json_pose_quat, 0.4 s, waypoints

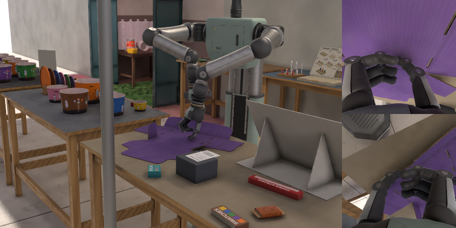R 419 -13 69, 8 12 -99, 56 81 15, 0, tips 0 -3 147, 23 11 108, 0 12 108, -23 11 108. L 589 71 19, 15 -12 -98, -1 99 -12, 0, tips 0 -1 144, 23 -11 108, 0 -11 108, -23 -11 108. Base. Camera 2152 1114 625, -78 -58 -25, -60 80 1
{"right": {"position": [0.419, -0.013, 0.069], "rotation": [0.022, 0.298, 0.952, 0.071], "gripper": 0.000, "thumb": [0.000, -0.003, 0.147], "index": [0.023, 0.011, 0.108], "middle": [0.000, 0.012, 0.108], "ring": [-0.023, 0.011, 0.108]}, "left": {"position": [0.589, 0.071, 0.019], "rotation": [0.076, -0.007, 0.995, -0.060], "gripper": 0.000, "thumb": [0.000, -0.001, 0.144], "index": [0.023, -0.011, 0.108], "middle": [0.000, -0.011, 0.108], "ring": [-0.023, -0.011, 0.108]}, "base": [0.000, 0.000, 0.000]}

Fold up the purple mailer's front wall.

{"right": {"position": [0.420, -0.015, 0.077], "rotation": [0.046, 0.295, 0.943, 0.146], "thumb": [0.000, 0.007, 0.141]}, "left": {"position": [0.585, 0.074, 0.005], "rotation": [0.071, -0.006, 0.996, -0.053], "gripper": 0.012, "thumb": [0.000, 0.019, 0.152], "middle": [0.000, -0.012, 0.108]}}
